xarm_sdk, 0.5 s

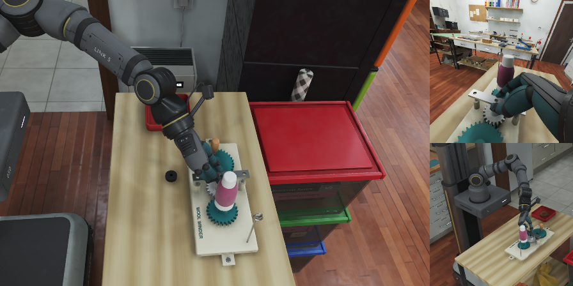R 627 -154 66, 62 -7 -78, -5 -100 4, 6, tips 14 26 104, 15 51 106, 5 38 53. Base. Camera 501 -580 673, 16 64 -76, 99 -13 10
arm.set_servo_cartesian([627.3, -154.3, 66.3, 176.8, -38.4, -0.8])
arm.set_gripper_position(63)
arm.move_thumb(13.7, 26.0, 104.4)
arm.move_index(14.6, 51.0, 105.9)
arm.move_middle(5.2, 38.0, 52.7)
base.move(0.0, 0.0, 0.0)

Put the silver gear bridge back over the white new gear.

arm.set_servo_cartesian([626.8, -155.1, 57.1, 178.9, -37.9, -5.1])
arm.set_gripper_position(0)
arm.move_thumb(15.8, 40.8, 99.5)
arm.move_index(15.9, 36.2, 100.7)
arm.move_middle(5.2, 38.1, 52.6)
base.move(0.0, 0.1, 0.0)
